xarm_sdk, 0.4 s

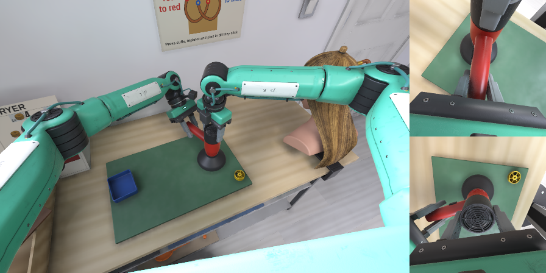R 560 -105 178, 0 0 -100, -85 -53 0, 60. L 638 -44 105, -46 -35 -82, -62 79 1, 31. Base. Head -9 49. Camera 133 -12 667, 64 -10 -76, -15 -99 0
right.set_servo_cartesian([559.5, -105.0, 178.3, -179.9, 0.0, -58.1])
right.set_gripper_position(464)
left.set_servo_cartesian([637.9, -43.7, 105.4, 179.5, -35.1, -141.6])
left.set_gripper_position(238)
base.move(0.0, 0.0, 0.0)
head.move(-8.6, 49.2)

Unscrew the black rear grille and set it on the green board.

right.set_servo_cartesian([559.7, -105.4, 178.4, -179.9, 0.4, -2.9])
right.set_gripper_position(386)
left.set_servo_cartesian([638.2, -44.1, 105.3, 179.5, -35.1, -141.9])
left.set_gripper_position(0)
base.move(0.1, 0.0, 0.0)
